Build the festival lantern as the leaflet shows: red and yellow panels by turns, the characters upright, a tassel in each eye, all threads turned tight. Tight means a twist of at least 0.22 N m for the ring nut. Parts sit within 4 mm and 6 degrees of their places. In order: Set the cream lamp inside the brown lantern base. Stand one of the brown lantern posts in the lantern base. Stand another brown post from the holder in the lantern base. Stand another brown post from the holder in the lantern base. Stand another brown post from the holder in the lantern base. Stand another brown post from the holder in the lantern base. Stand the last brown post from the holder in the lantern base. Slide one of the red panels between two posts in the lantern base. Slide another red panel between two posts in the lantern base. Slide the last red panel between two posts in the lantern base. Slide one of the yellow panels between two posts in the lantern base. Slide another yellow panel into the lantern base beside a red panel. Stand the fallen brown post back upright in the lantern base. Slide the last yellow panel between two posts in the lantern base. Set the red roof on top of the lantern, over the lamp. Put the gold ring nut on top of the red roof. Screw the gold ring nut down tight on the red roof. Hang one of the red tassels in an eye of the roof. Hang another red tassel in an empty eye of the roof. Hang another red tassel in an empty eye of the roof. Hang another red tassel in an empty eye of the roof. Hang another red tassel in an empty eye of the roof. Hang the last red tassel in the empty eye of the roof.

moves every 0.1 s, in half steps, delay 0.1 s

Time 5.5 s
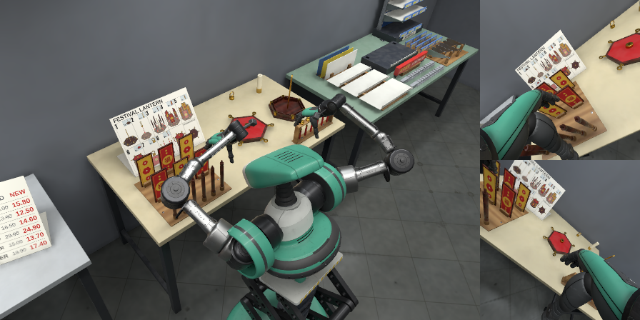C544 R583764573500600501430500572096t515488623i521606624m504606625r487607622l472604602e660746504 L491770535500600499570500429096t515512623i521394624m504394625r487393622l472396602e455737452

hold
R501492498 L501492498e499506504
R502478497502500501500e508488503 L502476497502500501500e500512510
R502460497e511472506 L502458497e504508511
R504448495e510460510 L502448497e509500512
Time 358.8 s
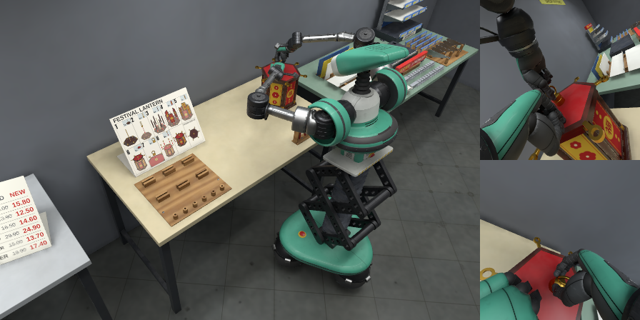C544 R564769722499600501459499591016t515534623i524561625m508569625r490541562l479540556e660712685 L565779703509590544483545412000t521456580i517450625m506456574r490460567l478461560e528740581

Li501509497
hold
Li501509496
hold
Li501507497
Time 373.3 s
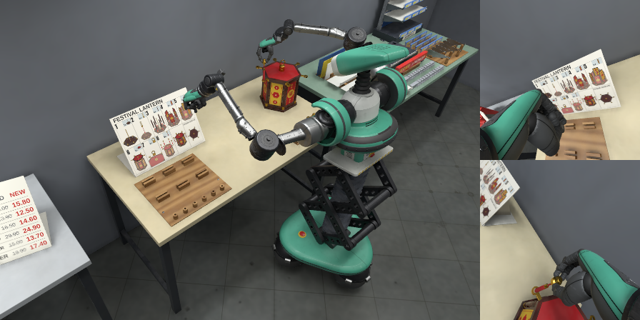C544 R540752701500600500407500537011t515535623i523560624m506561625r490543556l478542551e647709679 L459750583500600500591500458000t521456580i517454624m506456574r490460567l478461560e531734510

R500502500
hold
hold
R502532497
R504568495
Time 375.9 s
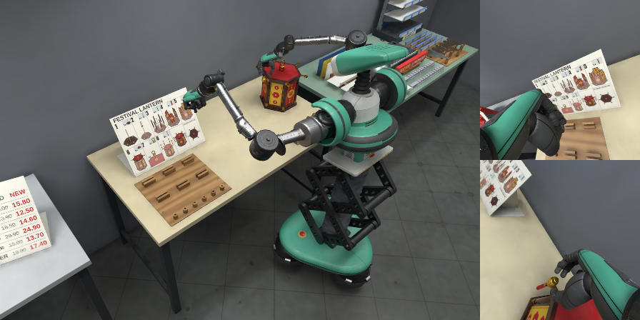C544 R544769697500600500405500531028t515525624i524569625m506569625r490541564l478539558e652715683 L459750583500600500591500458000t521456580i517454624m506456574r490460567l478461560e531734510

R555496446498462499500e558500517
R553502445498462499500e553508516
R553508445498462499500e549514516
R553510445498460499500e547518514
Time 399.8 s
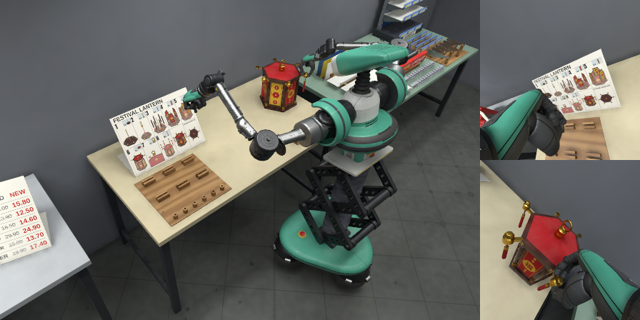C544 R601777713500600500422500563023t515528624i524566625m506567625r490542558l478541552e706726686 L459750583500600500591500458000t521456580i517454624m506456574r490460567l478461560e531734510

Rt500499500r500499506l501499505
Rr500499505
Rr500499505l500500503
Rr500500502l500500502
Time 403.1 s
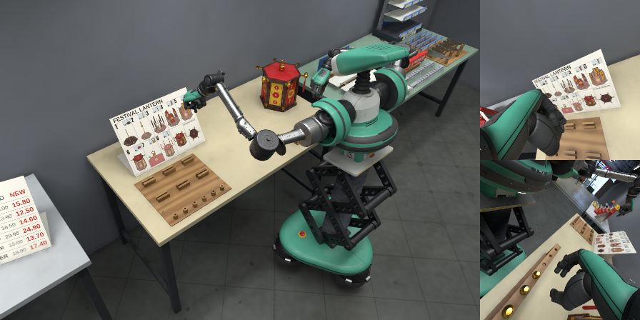C544 R613781665499600501439500421030t515524624i524569626m506570625r490540566l479539559e709731686 L460750583500600500591500458000t521456580i517454624m506456574r490460567l478461560e531734510

R509526469498464499500
R507528475500470500500
R506528482500478500500
R505522491
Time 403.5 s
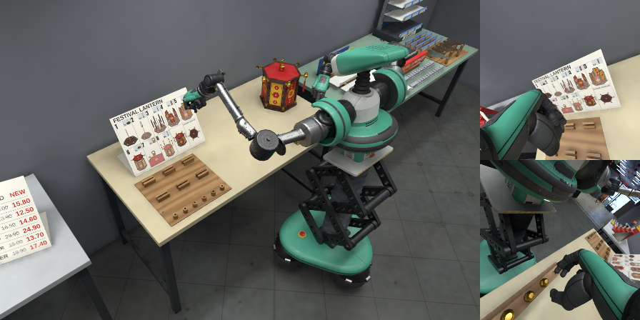C544 R615786658500600500461500408030t515524624i524569626m506570625r490540566l479539559e704732688 L459750583500600500591500458000t521456580i517454624m506456574r490460567l478461560e531734510

R502514497500496500500
R501506498
R500502500
hold
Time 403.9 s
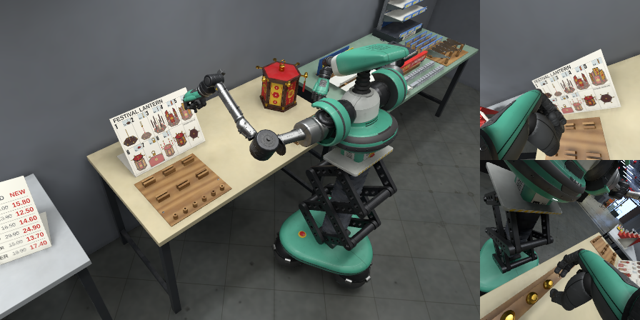C544 R616790657500600500466500406030t515524624i524569626m506570625r490540566l479539559e703733688 L459750583500600500591500458000t521456580i517454624m506456574r490460567l478461560e531734510

hold
hold
R503518500
R504536501t500502500i500496500m500497500
R504542501t500508500i500491500m500492500
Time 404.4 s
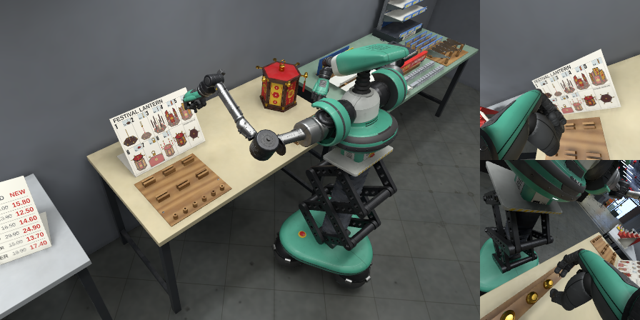C544 R616791657500600500466500406030t515524624i524569626m506570625r490540566l479539559e703734688 L459750583500600500591500458000t521456580i517454624m506456574r490460567l478461560e531734510

R500536503t500507500i500493500m500494500e499504502
R500524500t501505499i499497499m500498499r500500499
R500508500t501508498i499496498m500496498r500500497l500500497
Rt501510497i499495498m500495498l501500497
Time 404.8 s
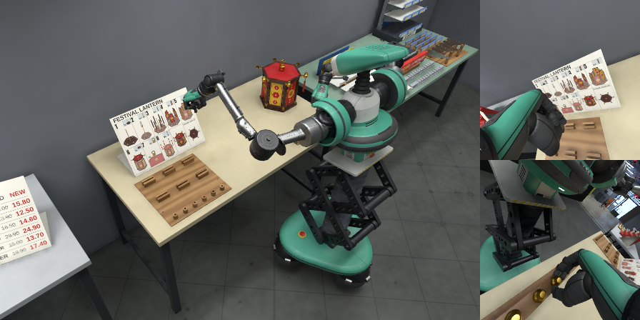C544 R616799657500600500466500406016t515531624i524562625m506563625r490540566l479539559e702735689 L459750583500600500591500458000t521456580i517454624m506456574r490460567l478461560e531734510

Rr500500497
Rm500495499r500500497l501501498
Rr500500497l500500498
R502494501r500500497l500500498
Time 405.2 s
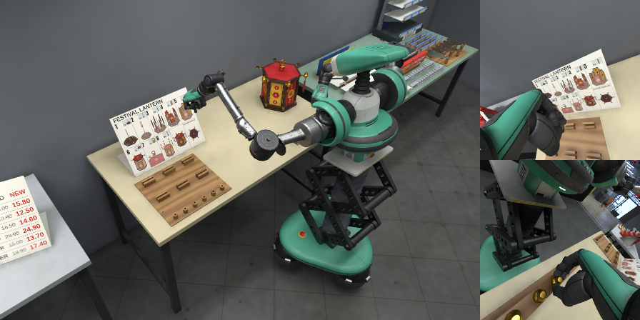C544 R616799657500600500466500406012t515535623i523561625m506563625r490540562l479539556e703735689 L459750583500600500591500458000t521456580i517454624m506456574r490460567l478461560e531734510

R502466501r500500497l500500498
R500434500l500501498
R500408500i499495499r500501498l500501498
R500396500e501468496
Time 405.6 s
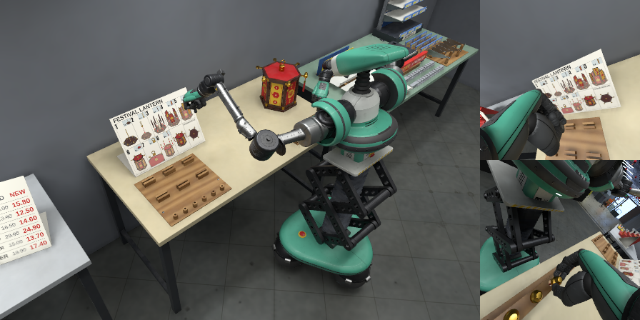C544 R616792657500600500466500406012t515535623i523561625m506562625r490540559l479540553e704734688 L459750583500600500591500458000t521456580i517454624m506456574r490460567l478461560e531734510

R500390500e498464496
R499392502500502500500i500496499r499501498l500501499e497466498
R500406510501510498500e502472494
R495424522500518497500
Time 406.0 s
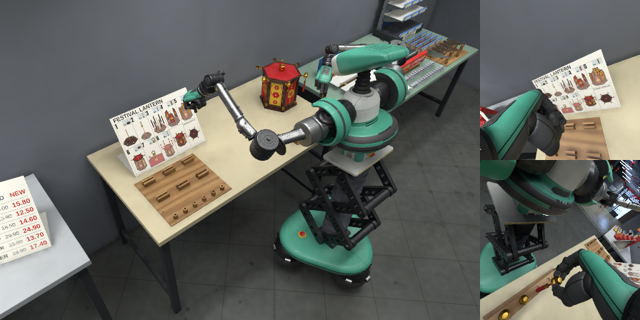C544 R616769657499600500465500406011t515534623i523560625m506562625r490541557l478541552e704727687 L459750583500600500591500458000t521456580i517454624m506456574r490460567l478461560e531734510

R491442534498526499500t501508498m499495498r500502499
R488454544500534500500
R488464551500538500500
R486470553500538500500
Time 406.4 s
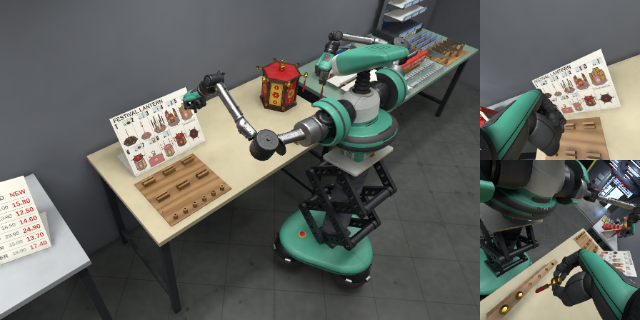C544 R614756664500600500449500414011t516535623i524560625m506561625r490543556l478542551e706724686 L459750583500600500591500458000t521456580i517454624m506456574r490460567l478461560e531734510

R487472556500538500500
R485474557500538500500
R485476557500538500500e504488495
R485478557503536500500
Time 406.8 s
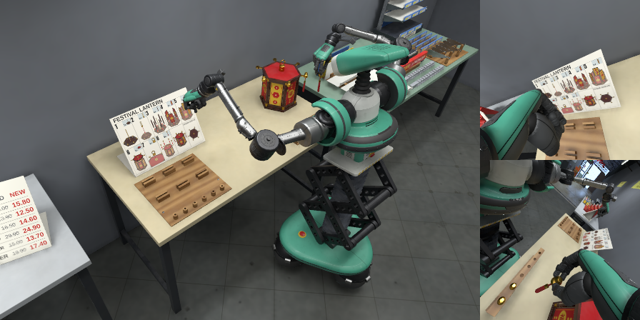C544 R612750675500600499427500432011t516535623i524560625m505562625r490543556l478542551e707723685 L459750583500600500591500458000t521456580i517454624m506456574r490460567l478461560e531734510

R485478557503536500500
R485478557500538500500
R484478559500538500500
R486480560502538501500
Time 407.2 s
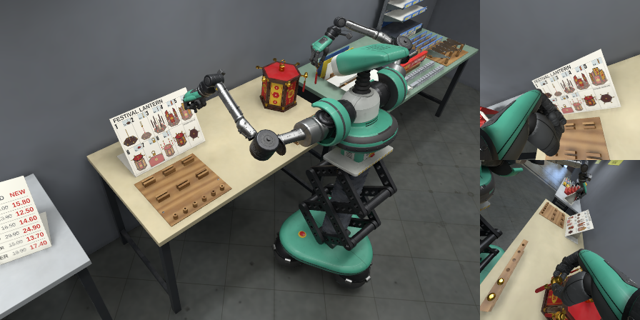C544 R609745688500600499411500455011t516535623i524560625m505562625r490543556l478542551e707721685 L459750583500600500591500458000t521456580i517454624m506456574r490460567l478461560e531734510

R486480560503538500500
R487480559501536498500i499495498m500494497
R484482559500536500500e487484500
R484484559502538501500e488482499
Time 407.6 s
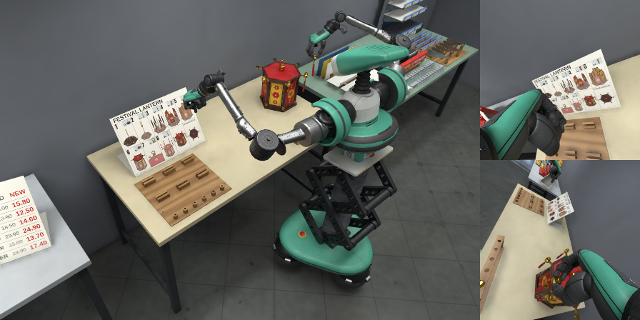C544 R606741701501600500402501480010t516535623i524560625m505561625r490543556l478542551e705719685 L459750583500600500591500458000t521456580i517454624m506456574r490460567l478461560e531734510

R486486560502538501500e484482500
R486488560500538500500
R485490562501538498500
R485494562503538500500
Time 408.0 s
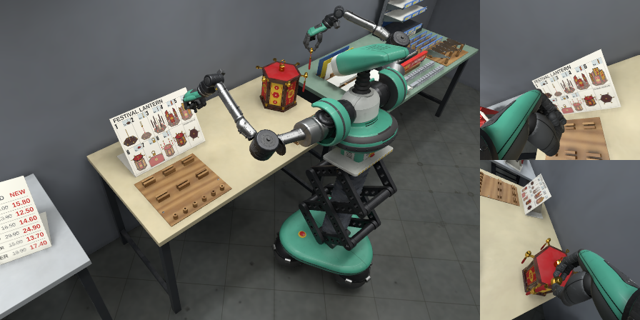C544 R603738713500600499400500508010t516535623i524559624m505561625r490543556l478542551e701716685 L459750583500600500591500458000t521456580i517454624m506456574r490460567l478461560e531734510

R485496562502538501500
R485498562502538501500
R485502562501536498500
R485504562501536498500e466484501
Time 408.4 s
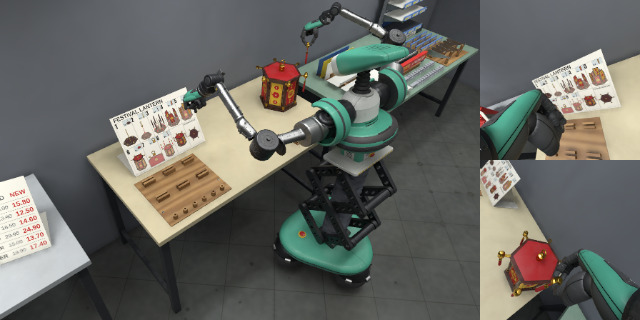C544 R600737727500600500407500536010t516535623i524559624m505561625r490543556l478542551e696713686 L459750583500600500591500458000t521456580i517454624m506456574r490460567l478461560e531734510

R485508562500538500500e467484500
R485510562502538501500
R485516557503538500500
R486524553503536500500
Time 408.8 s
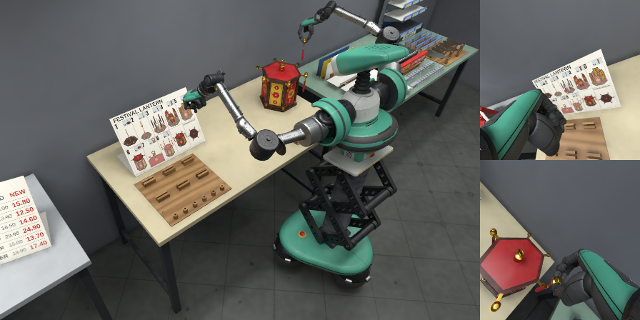C544 R596738740500600499420500559010t516535623i524559624m505561625r490543556l478542551e688711687 L459750583500600500591500458000t521456580i517454624m506456574r490460567l478461560e531734510

R488530544500530500500
R492528532500524500500
R496522518
R499514504502504501500
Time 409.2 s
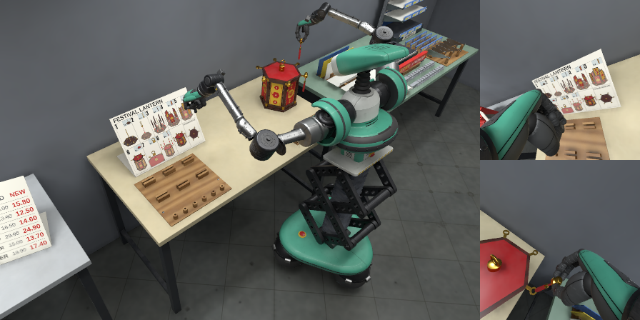C544 R594744749500600499435501576010t516535623i524559624m505561625r490543556l478542551e682711687 L459750583500600500591500458000t521456580i517454624m506456574r490460567l478461560e531734510

hold
hold
Rt500507498i499496499
R500500500
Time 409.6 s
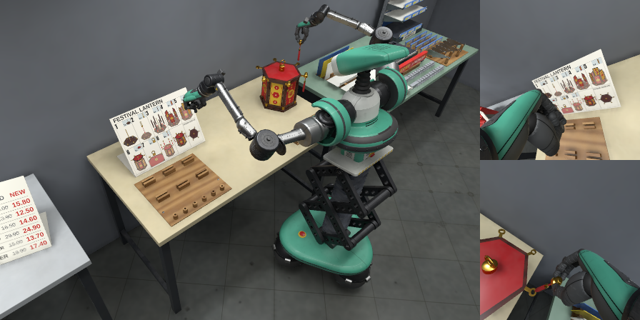C544 R594746750500600500436500577010t516535623i524559624m505561625r490543556l478542551e682712688 L459750583500600500591500458000t521456580i517454624m506456574r490460567l478461560e531734510

hold
hold
hold
R501510498
R501518498
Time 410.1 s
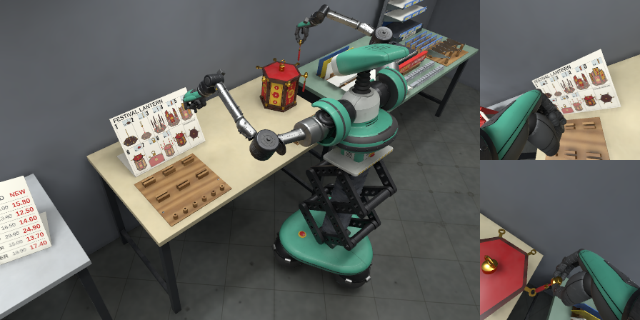C544 R594746750500600500436500577011t515535623i524559625m505561625r490543556l478542551e682712688 L459750583500600500591500458000t521456580i517454624m506456574r490460567l478461560e531734510

R501518498
R501510498
hold
hold
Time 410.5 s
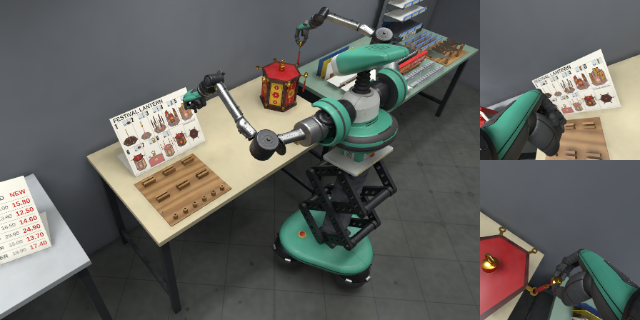C544 R594749750500600500436500577011t515535623i524559625m505561625r490543556l478542551e683713688 L459750583500600500591500458000t521456580i517454624m506456574r490460567l478461560e531734510

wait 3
R499502502
R499504502
R500508500e496492499
R500510500e498494499
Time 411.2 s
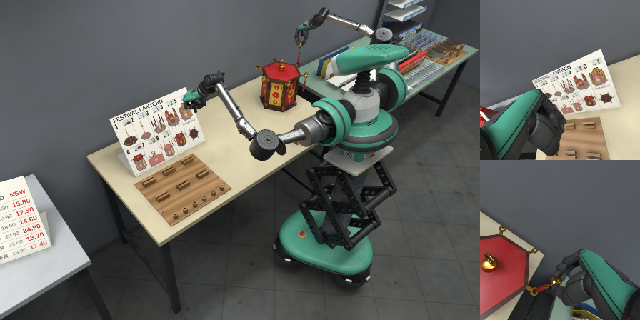C544 R594750750500600500436500577010t515535623i524559625m505561625r490543556l478542551e683713688 L459750583500600500591500458000t521456580i517454624m506456574r490460567l478461560e531734510

R500516500e502504501
R500520500
R502520501
hold
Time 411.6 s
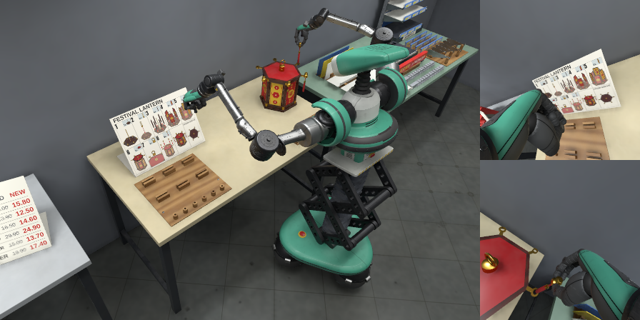C544 R594750750499600501436499577010t515535623i524559624m505561624r490543556l478542551e683712688 L460750582500600500591500458000t521456580i517454624m506456574r490460567l478461560e531734510

hold
R502510501
R502502501
R500498503
R500496503
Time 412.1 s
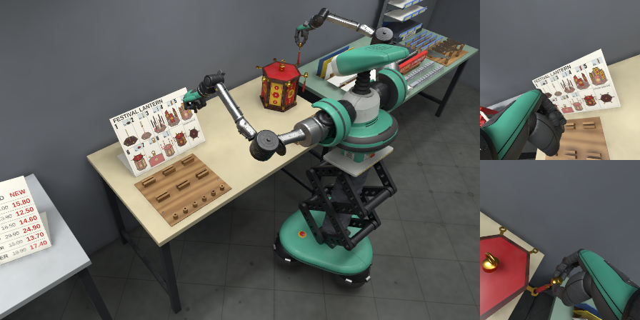C544 R594750750499600501436499577010t515535623i524559624m505561624r490543556l478542551e683712688 L459750583500600500591500458000t521456580i517454624m506456574r490460567l478461560e531734510

hold
R501496498
Rt499508498m501495498
hold
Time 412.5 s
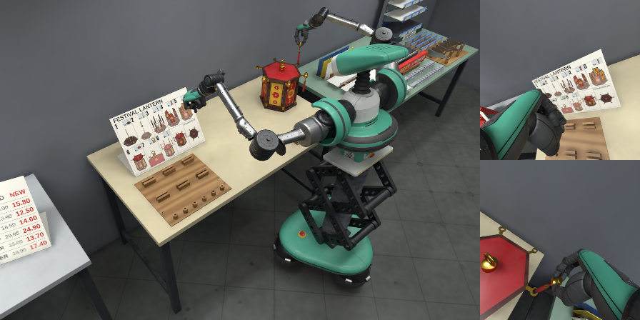C544 R594750750500600500436500577010t515534623i524559625m505561624r490543556l478542551e682712688 L459750583500600500591500458000t521456580i517454624m506456574r490460567l478461560e531734510

hold
R498500499
R498502496
R500506497
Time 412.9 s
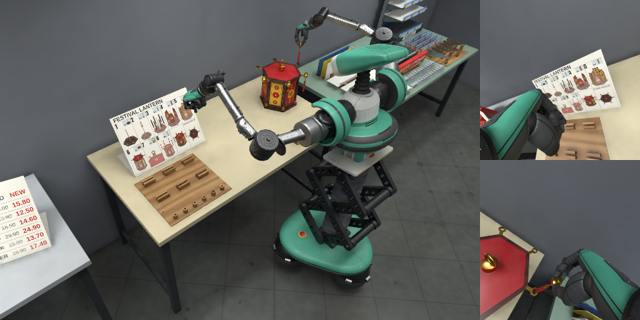C544 R594749750500600500436500577010t514535623i523558624m507562625r490543556l478542551e682712688 L459750583500600500591500458000t521456580i517454624m506456574r490460567l478461560e531734510

R500508500
R500512500
R500512500
R502508501t502508498i499498500
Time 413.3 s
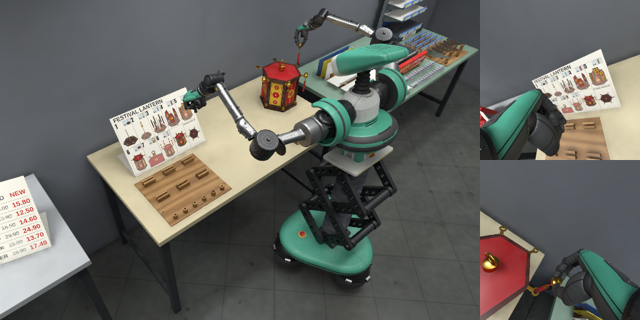C544 R593751750500600500436500577010t514535623i523558624m507562625r490543556l478542551e683713688 L459750583500600500591500458000t521456580i517454624m506456574r490460567l478461560e531734510

hold
R501500498
hold
R501506498
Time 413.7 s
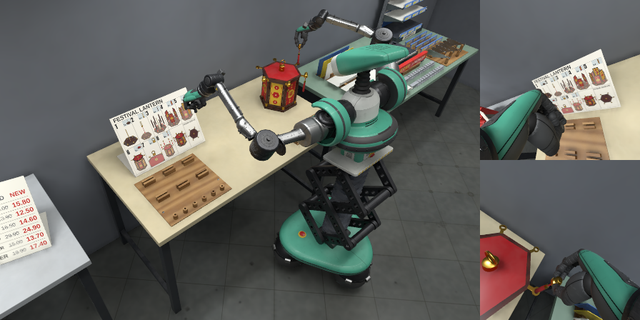C544 R594752750500600500436500577011t515535624i523559625m507562625r490543556l478542551e683713688 L459750583500600500591500458000t521456580i517454624m506456574r490460567l478461560e531734510

R501534498
R501566496
R502590494e512524507
R502596491e508520506
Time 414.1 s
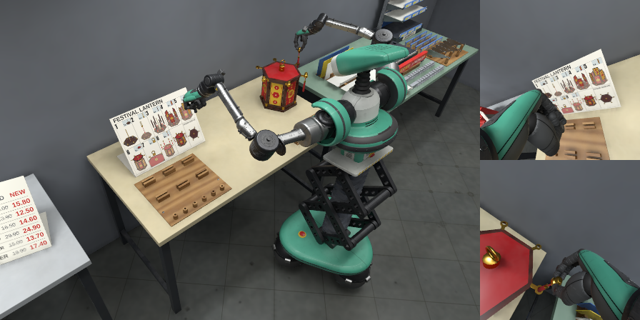C544 R594759749500600500436500577011t515535624i523559625m507562625r490543556l478542551e684716689 L459750583500600500591500458000t521456580i517454624m506456574r490460567l478461560e531734510

R502578491
R503554492t501506498m500495498
R502524497t500502500i500499500m500498500
R500508500t500499500i500501500m500501500
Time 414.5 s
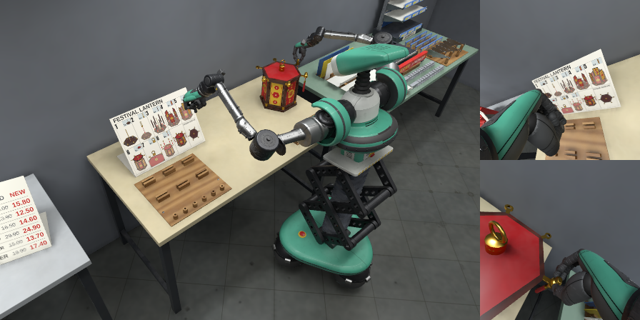C544 R594776748500600500436500577011t515535624i523559625m507562625r490543556l478542551e686720690 L459750583500600500591500458000t521456580i517454624m506456574r490460567l478461560e531734510

Rt500499500i500502500m500502500
Rt500499500i500503500m500503500
Rt500498499i500504500m500503500
Rt500495500i500508500m500506500r500499501l500499501
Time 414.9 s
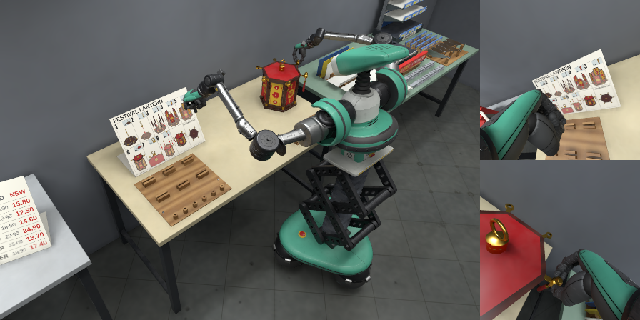C544 R594776748499600501436499577015t515532624i523561625m507563625r490543556l478542551e686720690 L459750583500600500591500458000t521456580i517454624m506456574r490460567l478461560e531734510

Rt500493500i500508500r500499502l501498503
Ri500505501m500503501r500498506l501498505
Rt500497500i500501500r500499504
Rm500499500r500497504
